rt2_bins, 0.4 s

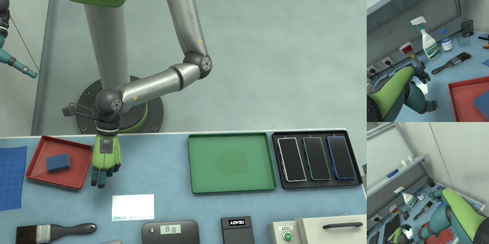R 532 -88 1163, 54 71 -45, 77 -63 -7, 96, tips 15 -12 123, 21 106 124, 4 106 125, -13 107 122, -28 104 102. L 650 113 943, 22 -17 -96, -96 -22 -18, 54, tips 15 -12 125, 24 -81 125, 6 -81 126, -10 -40 66, -21 -39 59. Camera 908 292 1878, -44 5 -90, -10 99 10

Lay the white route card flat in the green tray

0 128 128 128 128 128 128 0 128 128 128 128 128 128 128 128 128 128 128 128 128 128 128 143 193 119 165 116 110 111 128 128 128 128 128 128 128 128 128 128 128 128 128 128 128
